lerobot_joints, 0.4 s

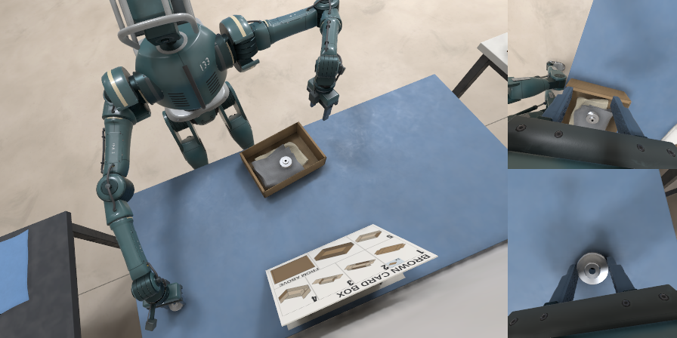R joints 79 28 -93 27 -90 63 13, 668 -396 798, 24 -6 -97, -23 -97 0, 48. L joints 103 85 -94 122 96 -97 -49, 344 368 965, 0 -1 -100, 100 6 0, 64. Torso joints 348. Base. Camera 810 -38 1776, -42 10 -90, 45 88 -11
{"right_j1.pos": 78.6, "right_j2.pos": 28.3, "right_j3.pos": -93.5, "right_j4.pos": 27.4, "right_j5.pos": -90.4, "right_j6.pos": 63.3, "right_j7.pos": 13.5, "right_grip.pos": 44, "left_j1.pos": 103.2, "left_j2.pos": 85.0, "left_j3.pos": -93.6, "left_j4.pos": 122.4, "left_j5.pos": 96.3, "left_j6.pos": -97.1, "left_j7.pos": -48.6, "left_grip.pos": 58, "t1.pos": 348.0, "forward.pos": 0.0, "left.pos": 0.0, "turn_left.pos": 0.0}

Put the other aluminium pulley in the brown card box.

{"right_j1.pos": 82.7, "right_j2.pos": 34.8, "right_j3.pos": -94.4, "right_j4.pos": 40.5, "right_j5.pos": -92.0, "right_j6.pos": 66.4, "right_j7.pos": 17.5, "right_grip.pos": 40, "left_j1.pos": 103.2, "left_j2.pos": 85.0, "left_j3.pos": -93.6, "left_j4.pos": 122.4, "left_j5.pos": 96.3, "left_j6.pos": -97.1, "left_j7.pos": -48.6, "left_grip.pos": 58, "t1.pos": 348.0, "forward.pos": 0.0, "left.pos": 0.0, "turn_left.pos": 0.0}
